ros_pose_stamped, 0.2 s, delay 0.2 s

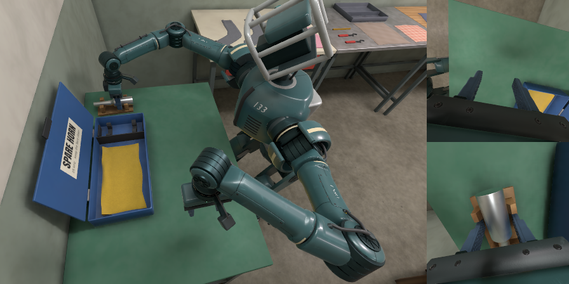R 566 -350 831, 6 0 -100, 8 100 0, 53. L 378 292 1000, 0 1 -100, 100 -10 -1, 60. Base. Camera 476 481 1573, -27 -54 -80, -94 33 9
right_pose: {position: {x: 0.5657, y: -0.3505, z: 0.8313}, orientation: {x: 0.038, y: 0.999, z: -0.001, w: 0.031}}
right_gripper: {position: 0.0533}
left_pose: {position: {x: 0.3781, y: 0.2920, z: 1.0004}, orientation: {x: -0.741, y: -0.672, z: -0.002, w: 0.006}}
left_gripper: {position: 0.0598}
base: {forward: 0.0000, left: 0.0000, turn_left: 0.000}

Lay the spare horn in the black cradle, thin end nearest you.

right_pose: {position: {x: 0.5659, y: -0.3496, z: 0.8314}, orientation: {x: 0.037, y: 0.999, z: -0.001, w: 0.031}}
right_gripper: {position: 0.0298}
left_pose: {position: {x: 0.3782, y: 0.2919, z: 1.0000}, orientation: {x: -0.741, y: -0.672, z: -0.002, w: 0.006}}
base: {forward: 0.0000, left: 0.0001, turn_left: 0.000}
